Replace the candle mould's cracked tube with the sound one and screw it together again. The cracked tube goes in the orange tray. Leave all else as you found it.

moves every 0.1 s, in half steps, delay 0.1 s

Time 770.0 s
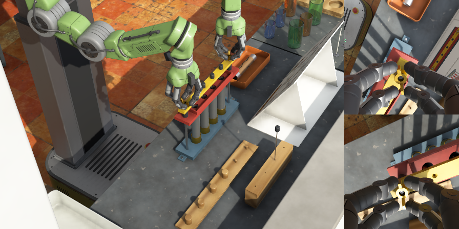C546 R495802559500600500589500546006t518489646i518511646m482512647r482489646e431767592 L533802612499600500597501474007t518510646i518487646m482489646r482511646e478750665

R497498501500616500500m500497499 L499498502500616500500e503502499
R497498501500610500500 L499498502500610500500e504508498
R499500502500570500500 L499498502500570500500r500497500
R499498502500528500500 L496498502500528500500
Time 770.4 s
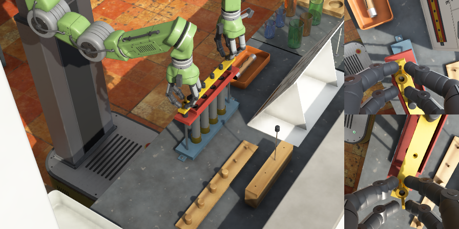C546 R495802559500600501594500467006t518490646i518511646m482511647r482489646e431767592 L533801612500600500547501412006t518510646i518488646m482489646r482511646e478751664

hold
R496498502m500498499 Lr500496499
L499500502i500501500
Rt500501500
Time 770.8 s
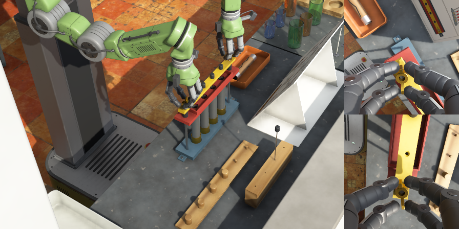C546 R495802559500600501589501455005t518490646i518511646m482511647r482489646e431767592 L533801612500600500536501407005t518510646i518489646m482489646r482511647e478751665

Lr500497498
R499484502 L496484502
R500464500497498501500t500499500 L496464502498498499500i500500499e504496498
R499462502497468501500 L497464501498466499500i500499500
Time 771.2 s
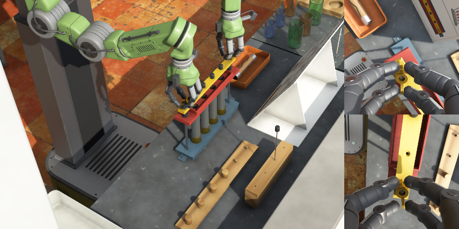C546 R495801559500600501589501455005t518490646i518511646m482511646r482489646e431766592 L533801612499600501536501407005t518510646i518489646m482489646r482510646e478751664

R496480502500422500500m500501500 L496482502500422500500t500501500r500501500
R497498501500394500500m500502501r500499500 L497498501500394500500i500499501r500504501
R500500500500386500500t500499501i500501500m500503501 L500498500500386500500t500501500
R500500500500384500500 L500500500500384500500t500501500m500499500
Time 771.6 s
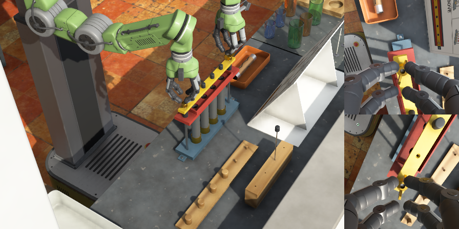C546 R495796559500600500600500500006t518489646i518511646m482510646r482489646e430760592 L532796612500600500574500433006t518511646i518489646m482489646r482509646e478753664

R499498502502384501500e498492499 L499498502500384500500e505510496
R497498501500384500500e504500498 L496498502499384502500e504500498
R497498501500384500500e503504499 L496498502499384502500e503496499
R497498501500384500500 L499500502500384500500
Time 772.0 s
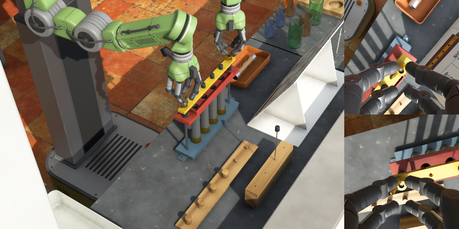C546 R495796559500600500567500574008t518488647i518512646m482512647r482488647e430758592 L533796612500600500599500510007t518512646i518488646m482488646r482511646e479755663

R499498502500384500500 L499498502502384501500
R499500502500386500500 L499498502502386501500
R499498502500386500500 L497500501500386500500
R497498501500384500500 L497500501500384500500
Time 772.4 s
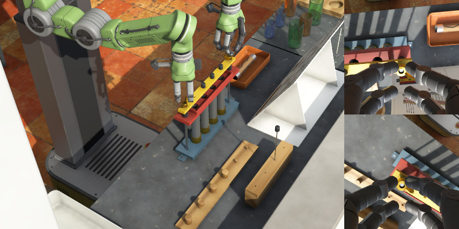C546 R495796559500600500491500600008t518488647i518512646m482512647r482488647e429755593 L533796612499600500560500580007t518512646i518488646m482488646r482511646e480758663

R497498501500384500500 L497498501500384500500
R497498501500384500500 L499498502500384500500
R498500503500386500500e500488500 L499498502500386500500
R498512503500418500500 L499512502500418500500
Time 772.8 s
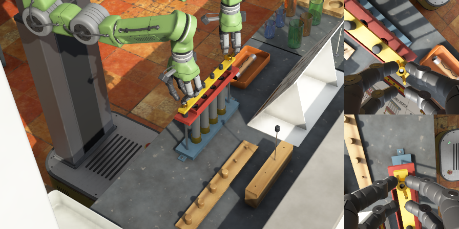C546 R495796559500600500420500560008t518488647i518512646m482512647r482488647e428751593 L533796612500600500481500598007t518512646i518488646m482488646r482511646e481762662

R497530501500464500500 L497530501500464500500
R497530501500524500500 L497532501500524500500
R497516501500578500500 L499514502500578500500
R499502502498608499500 L499502502500608500500
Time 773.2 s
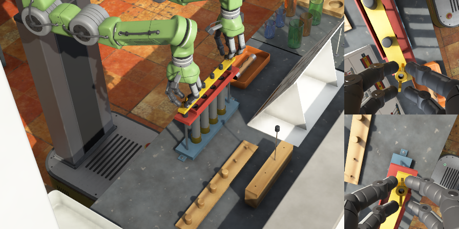C546 R495801559499600500406499534008t518488647i518512646m482512647r482488647e427753594 L533801612500600500453500588007t518512646i518488646m482488646r482511646e480765662

R499498502498616499500 L496498502498616499500
R497498501500616500500 L496498502498616499500
R497498501500616500500t500501499m500498499 L499500502500616500500r500499500
R499498502500616500500 L499500502500616500500
